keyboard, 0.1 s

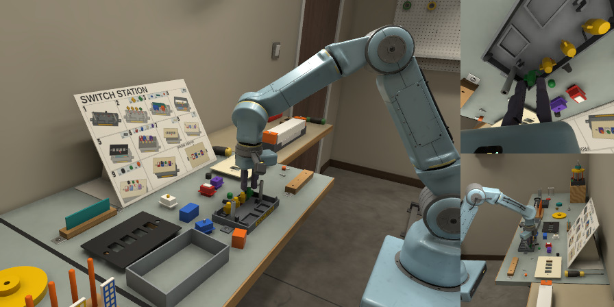R 61 385 814, -1 100 0, -89 -1 -45, 18. Camera 437, 2 34 94, 100 -5 0

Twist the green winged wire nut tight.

> d1 s1 q12
